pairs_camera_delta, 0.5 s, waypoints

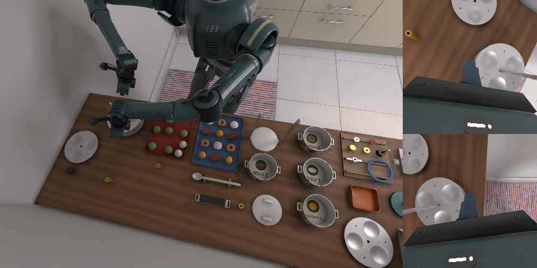R -377 -197 872, -44 36 82, -4 -92 39, 0. L -369 -7 795, -45 35 83, -4 -93 37, 0. Base. Camera 833, -6 -37 -93

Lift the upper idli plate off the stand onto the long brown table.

R: position x=+1 y=+18 z=+37 | L: position x=+1 y=+14 z=+36 rotation rx=-0.3 ry=-0.3 rz=+0.1 grip=+1 | base forward=+0 left=+0 turn_left=+0.0
